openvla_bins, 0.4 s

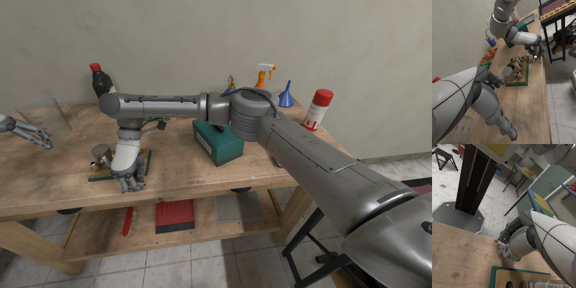R -245 125 554, 0 74 67, -17 66 -73, 7, tips 17 40 134, 26 63 135, 7 63 135, -11 45 63. L -534 29 473, 0 74 68, -73 46 -50, 104, tips 9 10 133, 25 -112 135, 6 -113 135, -11 -113 131. Base. Head -8 42. Camera 643, 0 -74 -67

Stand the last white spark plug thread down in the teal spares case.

128 118 124 128 128 128 0 128 128 128 128 128 128 128 128 128 128 129 127 128 128 128 128 128 128 255 128 128 128 128 128 128 128 128 128 128 128 128 128 128 128 128 128
